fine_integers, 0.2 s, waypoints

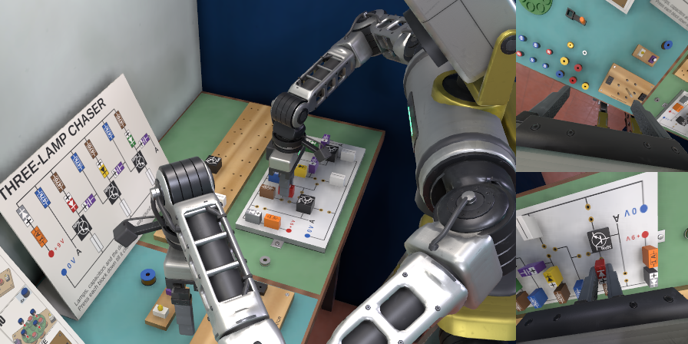R 305 -264 815, 0 0 -100, 25 97 0, 15. L 408 206 1006, 0 0 -100, 0 -100 0, 110. Base. Camera 256 757 1704, 8 -77 -64, -99 -12 1
30503,-26401,81504,4014,31149,-56,1491,40792,20578,100650,31410,-4,-13,11000,0,0,0

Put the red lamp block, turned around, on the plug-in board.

30550,-26342,81429,4044,31145,-56,0,40794,20579,100644,31410,-4,-15,11000,1,0,0
